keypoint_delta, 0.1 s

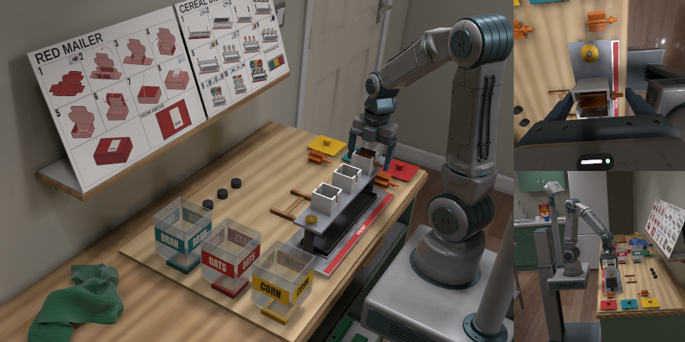R 338 793 1325, -2 100 -1, 84 1 -55, 96. Base. Camera 967, 2 54 84, 100 -4 0

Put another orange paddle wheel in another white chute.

R499480501502501498502499498 B500500500
